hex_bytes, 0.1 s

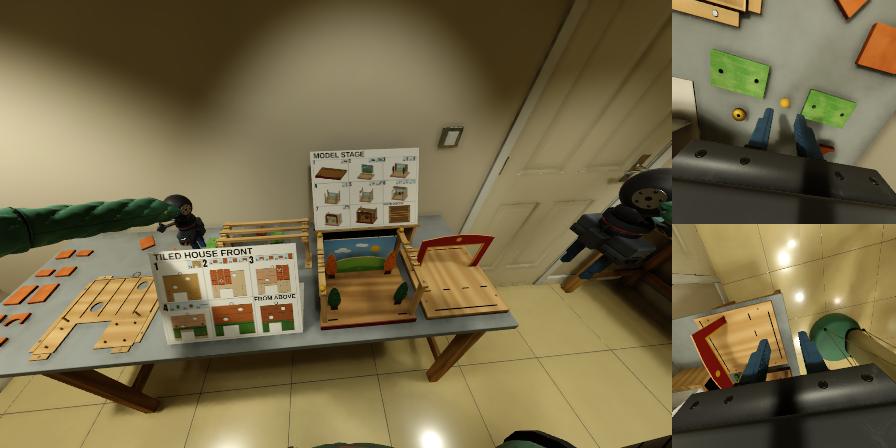R 583 430 345, 0 100 0, 9 0 -100, 40. L -556 675 634, 0 100 -1, -9 1 100, 30. Base. Camera 723, 0 65 76, 100 0 0

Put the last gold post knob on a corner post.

800800800800800800A2E800800800800800800BA2800800800
